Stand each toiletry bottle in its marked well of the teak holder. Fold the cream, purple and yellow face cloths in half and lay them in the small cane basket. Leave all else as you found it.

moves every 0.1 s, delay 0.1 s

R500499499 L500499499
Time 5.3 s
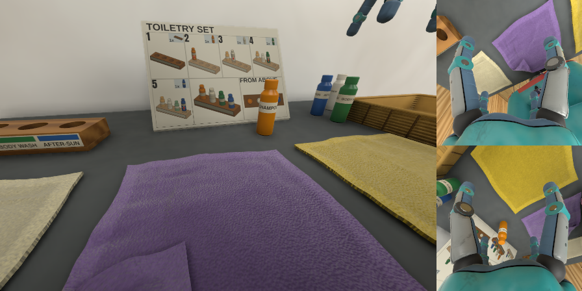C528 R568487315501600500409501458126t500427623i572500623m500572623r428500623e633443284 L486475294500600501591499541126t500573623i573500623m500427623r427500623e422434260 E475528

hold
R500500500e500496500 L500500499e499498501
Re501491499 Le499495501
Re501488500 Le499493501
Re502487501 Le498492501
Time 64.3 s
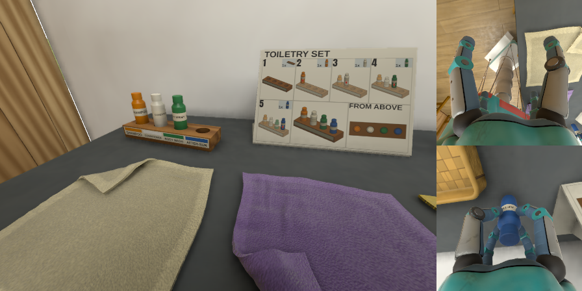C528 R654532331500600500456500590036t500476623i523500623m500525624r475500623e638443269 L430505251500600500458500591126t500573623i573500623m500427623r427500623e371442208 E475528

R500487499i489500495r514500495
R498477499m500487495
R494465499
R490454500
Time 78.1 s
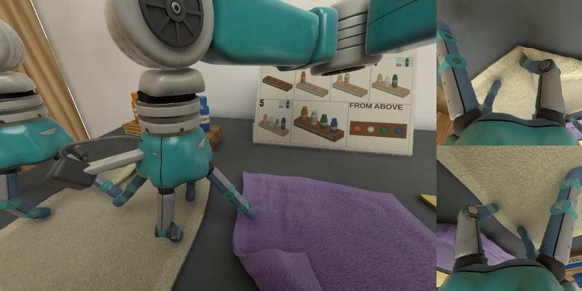C528 R491547286500600500507500600046t500468623i594500611m500528622r408500612e553492324 L439547297500600500508500600040t500529622i595500610m500476622r405500609e389471249 E475528

R500504499t500510498i499500500m500491497r499500499 L500504499t500486495i498500502m500515493r504500503
R500504500t500501500i502500498m500498500r497500497 L500506498t500489496i496500503m500512495r505500504
R500503500i503500497m500503501r498500498 Lt500494499i495500504m500503500r505500504
Ri506500495m500506502r495500496 L500504496t500499501m500495503r503500502
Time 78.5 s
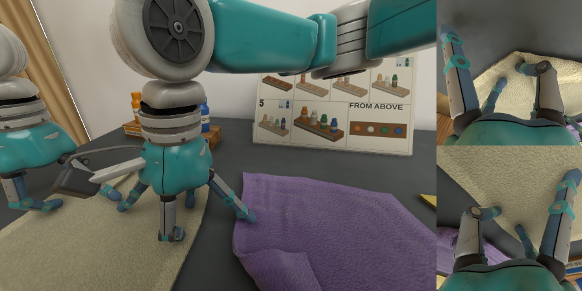C528 R491549286500600500507500600036t500474622i592500612m500523621r408500612e553493324 L439548297500600501508499600019t500520620i590500614m500488617r412500615e389472249 E475528

Rt500496502m500507503 Lt500500502i497500502m500494504
Ri503500497m500508503 Lt500501502i500500499m500494503r498500499
Rt500495502m500509503 Lt500501502i503500498m500494503
Rt500499502m500504503 Lt500500501i502500498m500497502
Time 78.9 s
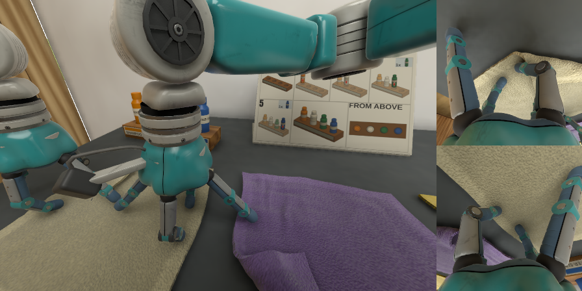C528 R490549286500600500507500600036t500475622i595500609m500524622r405500610e553493324 L439548298500600502508498600023t500521621i586500616m500484620r413500616e389472249 E475528

Rt500503501i502500498m500499502 L500504497t500490496m500511495r498500498
Rt500504501m500498502 L500503497t500479490i499500501m500525484r499500499
Rt500505500m500497501 Lt500471481i495500503m500534471r502500501
Rt500502499m500496500 L500501497t500477485m500526478r506500504
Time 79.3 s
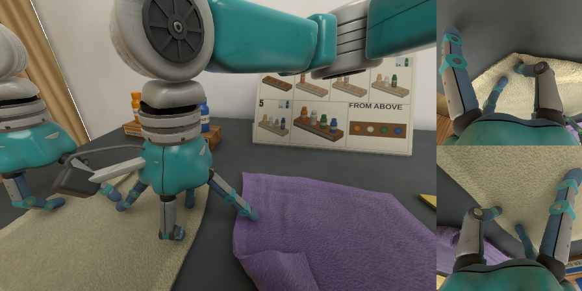C528 R491548286500600500507500600035t500476624i593500611m500524623r404500609e553493324 L439549297500600501508499600001t500511617i589500615m500496614r412500615e389472249 E475528

Rt500506498m500495499 Lm500523481
Rt500519491i501500499m500476488r501500501 Li494500503r506500503
Rt500530482i498500501m500463474r504500503 Lt500480485i494500503m500525479r505500503
Rt500530479i496500503m500460467r506500505 Lt500478484i494500503m500526478r505500503
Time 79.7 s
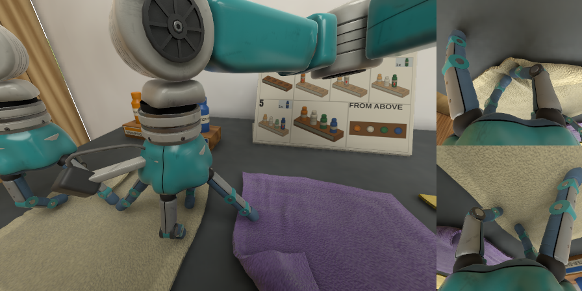C528 R490549286500600500508500600014t500486620i593500611m500513619r405500610e553493324 L439548297500600500508500600000t500510618i581500619m500496615r417500618e389472249 E475528

Rt500519486i495500504m500474478r506500505 Lt500476484i495500502m500526478r506500503
Rt500518488i497500502m500474479r505500504 Lt500475483m500527477r504500502
Ri498500501r505500504 Lt500474482i498500501m500528475
Rt500519486m500472477r504500503 Lt500474480m500530473r504500502
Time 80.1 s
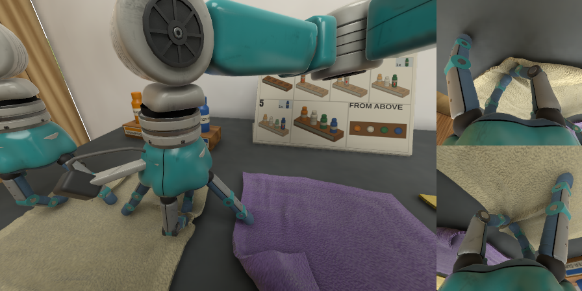C528 R490549286500600500507500600001t500492618i586500617m500507616r411500615e553493324 L439548297500600500508500600000t500509620i576500621m500496617r421500620e389472249 E475528

Rt500521484i497500502m500471475r503500502 Lt500474479m500530471
Rt500523483i495500503m500470474 Lt500474478m500531470
hold
Rt500524482m500469473r501500501 Lt500474478
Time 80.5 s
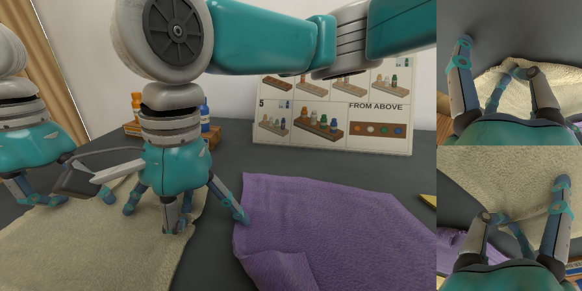C528 R490549286499600500507500600001t500492619i583500619m500507618r415500617e553493324 L439548297500600500508500600000t500508621i575500622m500496618r422500621e389472249 E475528

Rt500524481i498500501m500468471r502500501 Lm500531469
R501494500i498500501 L500497499
R500486500m500468469r501500500e497489502 L500490499
R500479499t500524479i498500501m500467468r502500501 L500482499
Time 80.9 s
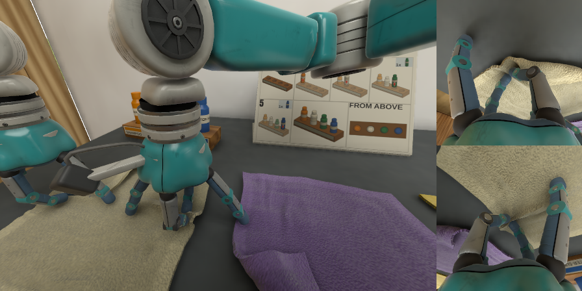C528 R490546286500600500507500600001t500493620i580500620m500507619r417500619e553491324 L439546297500600500508500600000t500509621i575500622m500496618r424500622e389471249 E475528

R500474498r503500502 L500475499
R500467499r504500502 L501468499
R500460500i499500500 L501461499
R500454499r501500500 L500454500e499473495
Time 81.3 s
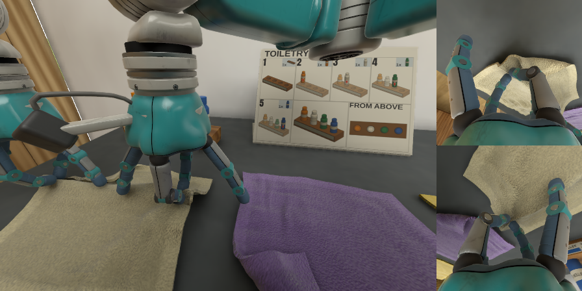C528 R490533286500600500508500600001t500493620i578500621m500507619r421500621e552483325 L439533297500600500508500600000t500509621i575500622m500496618r424500622e388463248 E475528

R501452499i498500501r502500501 L501451500e500472495
R501453505501499500500i498500501r502500501 L500452503501499500500e502475496
R500456513501497500500r503500501 L499456507501497500500e504477497
R499462524503491500500e509466501 L497462511503492500500e503482497
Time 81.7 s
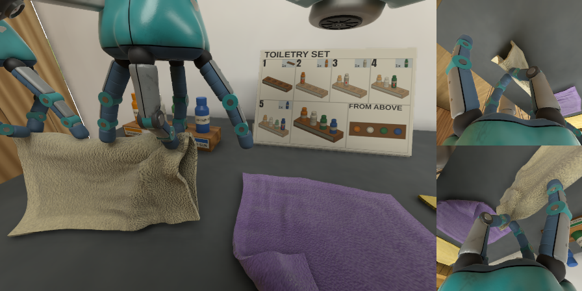C528 R490514289500600501506499600001t500493620i576500622m500507619r423500621e552471326 L439514298500600501506499600000t500509621i575500622m500496618r424500622e389452246 E475528

R499470534506486500500i499500500e513467501 L496470512506486500500
R499478539507485500500e512479500 L496478512507485500500
R499483540506486500500e510489500 L497483513506486500500
R499487533505489500500 L499488512505488500500
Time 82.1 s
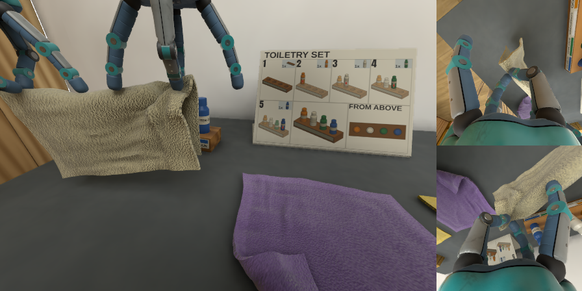C528 R489504306499600509485491598001t500493620i575500622m500507619r424500622e557461327 L437504304500600510485490598000t500509621i575500622m500497618r424500622e390447245 E475528

R499490522504492500500 L499490509504492500500
R499494511503495500500 L500494503502496500500
L500497500
hold
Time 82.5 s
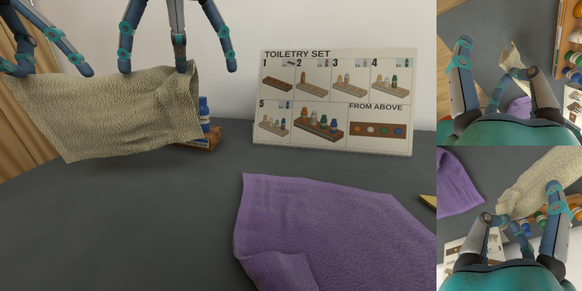C528 R489501312499599513477487596001t500493620i575500622m500507619r424500622e558460327 L437501307499599513477487597000t500509621i575500622m500497618r424500622e390446245 E475528

hold
hold
hold
hold
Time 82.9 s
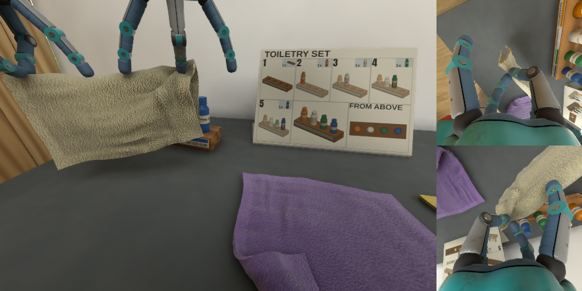C528 R489501312499599513477487597001t500493620i575500622m500507619r424500622e558459327 L437501307499599513478487597000t500509621i575500622m500497618r424500622e390446245 E475528

hold
hold
hold
B495500498
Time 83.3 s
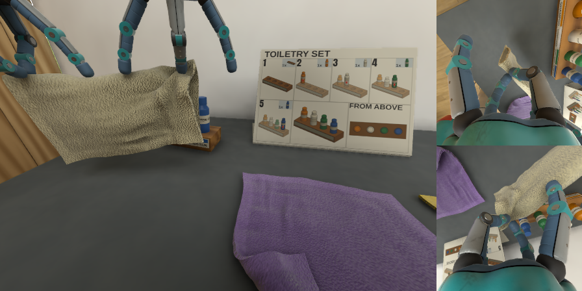C528 R489501312499599513478487597001t500493620i575500622m500507619r424500622e558459327 L437501307499599513478487597000t500509621i575500622m500497618r424500622e390446245 E475528

B485500494
B474500489
B464500485
B455500480
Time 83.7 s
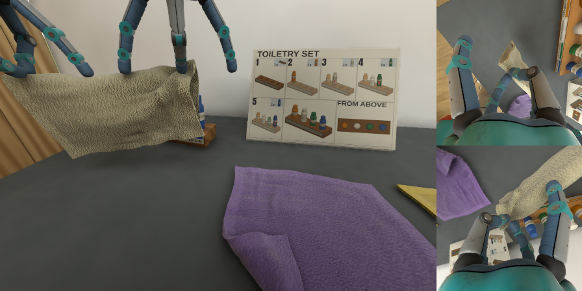C528 R489501312499599513477487597001t500493620i575500622m500507619r424500622e559459326 L437501307499599513478487597000t500509621i575500622m500497618r424500622e390446244 E475528

R501498499 L501499499 B447500476
B440500473
B436500470
B434499467
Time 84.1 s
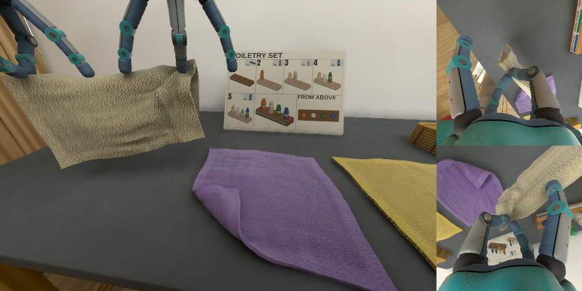C528 R489501312499599513477487597001t500493620i575500622m500507619r424500622e559459327 L437501307499599513478487597000t500509621i575500622m500497618r424500622e390446245 E475528

L500499500 B434499465
B437500462
B441499461
B446499463
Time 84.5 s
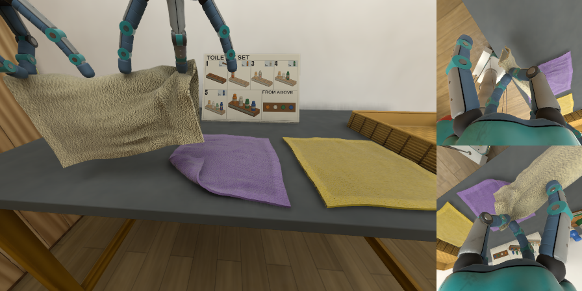C528 R489501312499599513477487596000t500493620i575500622m500507619r424500622e558459327 L437501307499599513478487597000t500509621i575500622m500497618r424500622e390446245 E475528

R500499500 B454499463
B464499466
B474498469
B486498474
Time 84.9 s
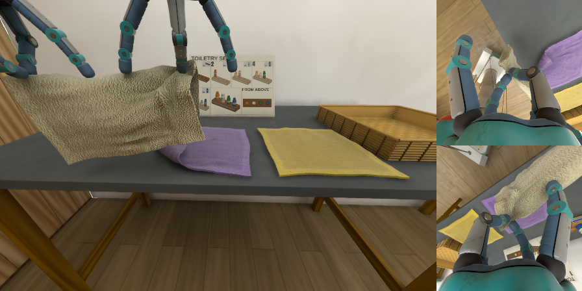C528 R489501312499599514477486596000t500493620i575500622m500507619r424500622e559460327 L437501307499599513478487597000t500509621i575500622m500497618r424500622e390446245 E475528

B495497479
B498497481
B498496476
B497495467
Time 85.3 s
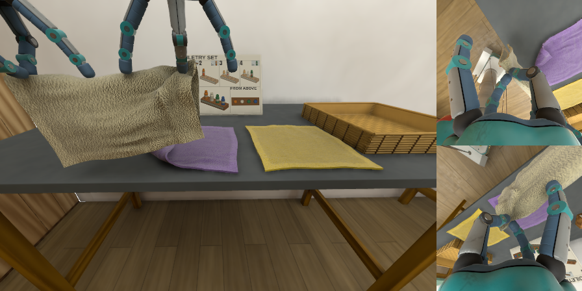C528 R489501312499599513477487597000t500493620i575500622m500507619r424500622e559459326 L437502307499599513478487597000t500509621i575500622m500497618r424500622e391446245 E475528

B497494457
B496493446
B496491438
L501499500 B495489432
